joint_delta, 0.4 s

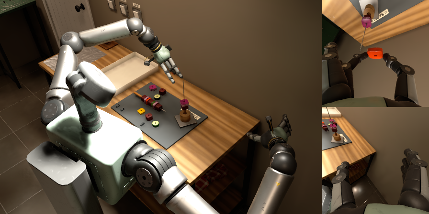R joints -19 63 50 117 -64 11 142, 528 -426 317, 77 48 -42, 62 -72 33, 126, tips 0 -75 145, 23 74 147, 0 74 147, -23 74 147. L joints 117 36 -103 88 -63 19 14, 666 113 326, 33 -38 -86, 73 69 -3, 34, tips 0 27 145, 23 -91 139, 0 -25 147, -23 -90 139. Torso joints 751. Base. Camera -375 -690 1249, 56 50 -66, 60 -80 -9

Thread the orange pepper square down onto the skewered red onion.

R500500499501501499501500 L509454509503507513522485t500496499i500499499m500505499r500500500 B500500500
